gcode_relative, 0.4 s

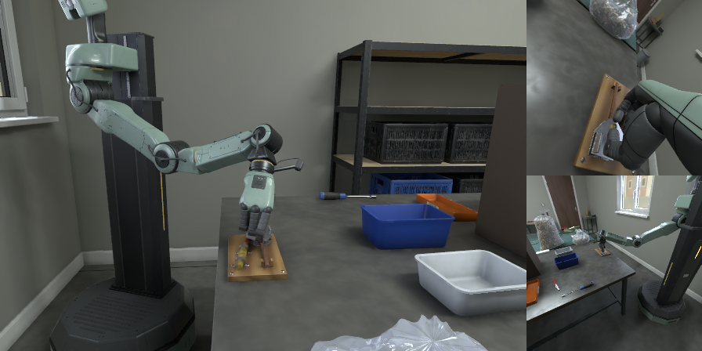R 329 699 31, -3 -9 -100, 99 14 -5, 5, tips 22 39 129, 24 74 130, 8 53 89, -13 49 79. Base. Camera 1058 904 361, -94 -26 -22, -26 96 1

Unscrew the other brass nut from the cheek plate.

G91 G1 X0.0 Y0.0 Z0.0 A0.0 B0.1 C0.6 S0.0
M100 (thumb) -0.8 5.0 0.2
M100 (index) 0.0 -3.7 1.0
